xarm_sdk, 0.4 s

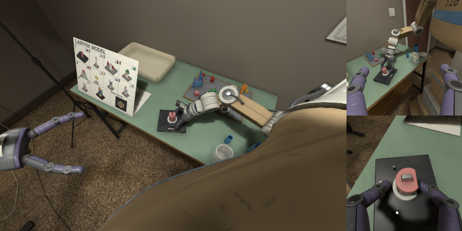R 395 -235 41, 45 47 -76, 72 -70 -1, 50, tips 0 -34 146, 0 33 147. L 314 91 342, -24 -93 -28, -96 26 -4, 126, tips 0 75 146, 0 -74 147. Base. Camera 75 -37 667, 46 -28 -84, -53 -85 0
right.set_servo_cartesian([395.1, -235.1, 40.7, -179.4, -40.2, 45.4])
right.set_gripper_position(336)
right.move_thumb(0.0, -33.7, 145.9)
right.move_index(0.0, 32.7, 146.7)
left.set_servo_cartesian([314.4, 90.6, 341.6, -171.3, -73.8, -113.5])
left.set_gripper_position(850)
left.move_thumb(0.0, 74.6, 146.0)
left.move_index(0.0, -74.1, 146.5)
base.move(0.0, 0.0, 0.0)

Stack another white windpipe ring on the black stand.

right.set_servo_cartesian([394.8, -235.5, 62.3, -179.3, -40.2, 45.4])
right.set_gripper_position(376)
right.move_thumb(0.0, -36.9, 145.9)
right.move_index(0.0, 35.9, 146.7)
left.set_servo_cartesian([314.2, 90.3, 341.6, -171.1, -73.7, -113.6])
